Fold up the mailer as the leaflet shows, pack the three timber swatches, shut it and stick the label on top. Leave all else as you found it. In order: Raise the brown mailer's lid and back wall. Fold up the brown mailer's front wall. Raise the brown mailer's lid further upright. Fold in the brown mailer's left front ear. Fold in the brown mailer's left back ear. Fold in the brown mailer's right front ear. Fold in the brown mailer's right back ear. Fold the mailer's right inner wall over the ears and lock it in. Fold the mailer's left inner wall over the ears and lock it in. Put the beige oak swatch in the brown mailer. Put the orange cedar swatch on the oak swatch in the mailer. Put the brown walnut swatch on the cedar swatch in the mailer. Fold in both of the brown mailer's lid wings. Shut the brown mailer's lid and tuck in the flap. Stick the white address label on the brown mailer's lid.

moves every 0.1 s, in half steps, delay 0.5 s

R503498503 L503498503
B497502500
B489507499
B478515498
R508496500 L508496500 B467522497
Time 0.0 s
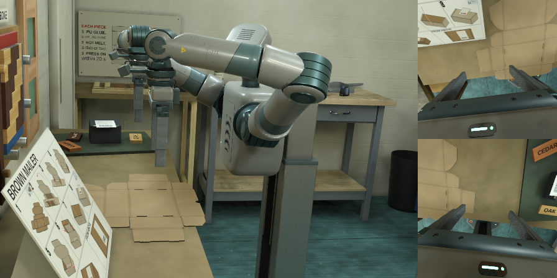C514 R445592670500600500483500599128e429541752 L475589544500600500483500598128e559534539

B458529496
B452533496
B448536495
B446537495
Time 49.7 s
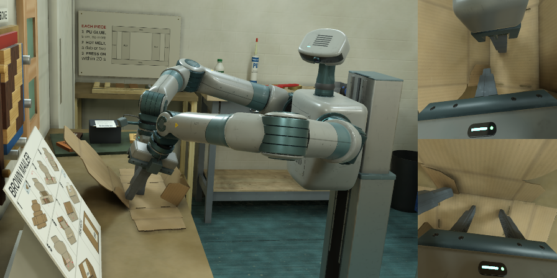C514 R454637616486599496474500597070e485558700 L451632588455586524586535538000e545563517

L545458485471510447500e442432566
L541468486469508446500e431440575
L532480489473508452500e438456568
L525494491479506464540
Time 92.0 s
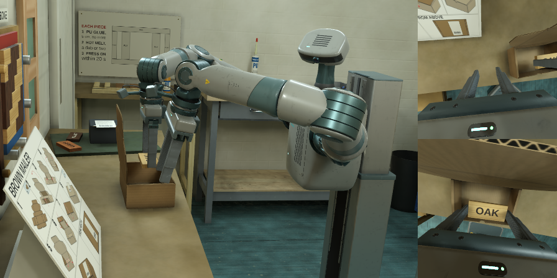C514 R462613611500600501476499597109e492545690 L477602551475596511476483596050e571549509

hold
hold
R500498506
R502498507
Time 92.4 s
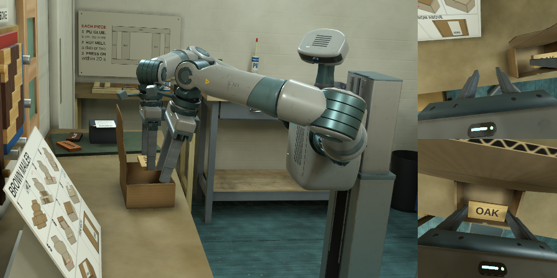C514 R462613610499600500476500597109e493546690 L477602551475596511476483596050e571549509

hold
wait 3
R500536503
R500574503
R500610503500498500500e477558501
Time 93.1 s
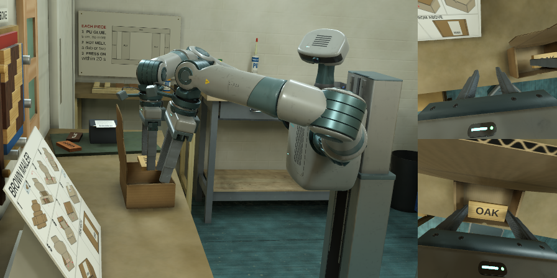C514 R462614610500600500476500597109e492546690 L477602551475596511476483596050e571549509

R500614503e479560499
R502592504e484548499
R503564503e490536496
R503534503
R503518503500500500512
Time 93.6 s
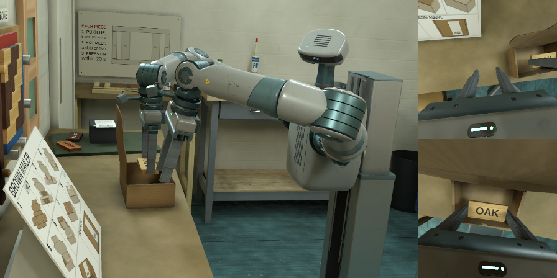C514 R462618610500600500476500597109e491548691 L478602551475596511476483596050e571549509

R503508503
hold
hold
hold
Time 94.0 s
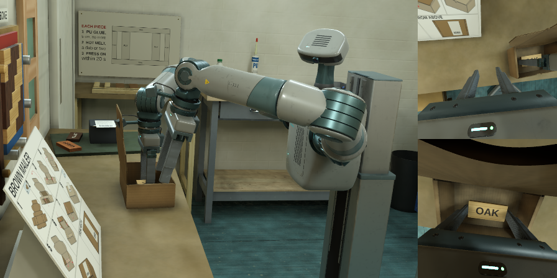C514 R461634610499600500475500597109e488556691 L477603551475596511476483596050e571549509

hold
R501466501
R500430503
R500382508
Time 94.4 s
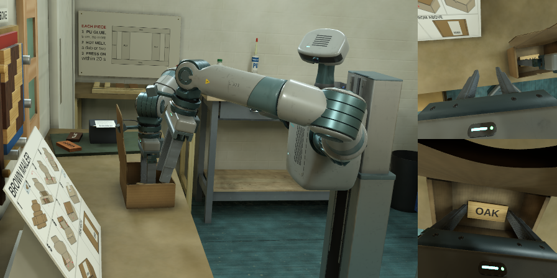C514 R462637610500600500475500597121e488557691 L477602551475596511476483596050e571549509

R501360525499498501500e520432519
R493374568496494504500e509428566
R487408612495490509500e497436619
R479446649495488511500e489456659
R475470667493486513500e490472676
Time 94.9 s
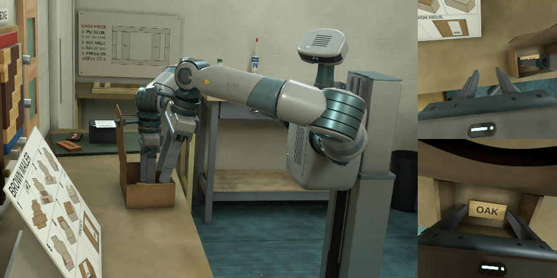C514 R461631610500600500475500597121e488555691 L477603551475596511476483596050e571549509

R470482670493486513500e497488680
R460488666493484513500e504500672
R436490654493484513500e506516650
R408494639493484513507e506528624
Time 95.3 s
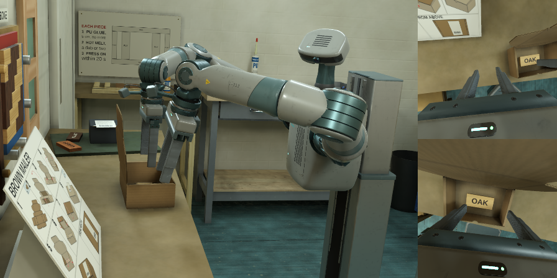C514 R460612625495600498471501596121e490542708 L477602551475596511476483596050e571548509

R384496624492484514500e502538599
R368496615493484516500e500542578
R362496609493482516500e499544562
R360494606492484517500e497542550
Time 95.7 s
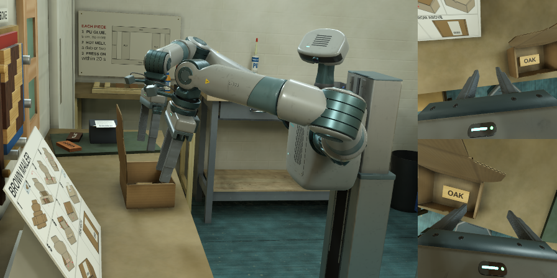C514 R454609648489599493464502593121e490540730 L477602551475596511476483596050e571549509

R361496608492484517500
R360496606492484517500
R360496606492484517500
R360496606492484517500
